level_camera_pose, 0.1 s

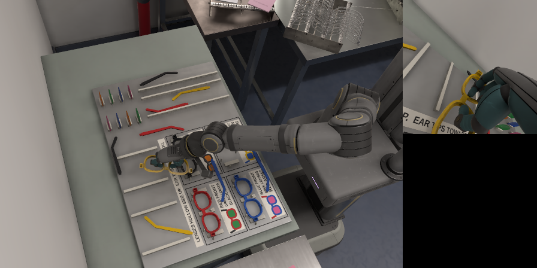R -17 1008 507, -10 99 10, -100 -9 -2, 10, tips 15 22 91, 15 54 92, 5 36 56. Base. Camera 1088, 7 85 52, 100 -9 0
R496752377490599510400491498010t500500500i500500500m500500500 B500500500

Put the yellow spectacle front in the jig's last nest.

R499747383490599504403489522000t500507497i501493497m500500499
